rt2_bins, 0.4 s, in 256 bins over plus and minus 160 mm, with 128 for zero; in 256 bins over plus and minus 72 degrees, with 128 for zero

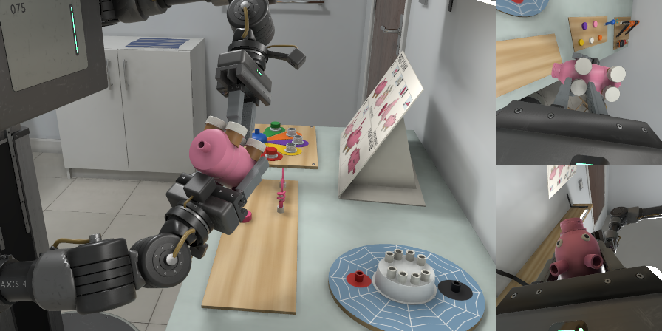R 572 -104 999, 25 87 42, -96 27 2, 65. L 560 -84 1034, 15 -66 -74, -20 -75 63, 29. Camera 832 -777 1305, -32 86 -40, 94 35 1

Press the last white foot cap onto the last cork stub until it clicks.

0 126 124 123 128 127 128 127 130 133 134 128 127 128 255
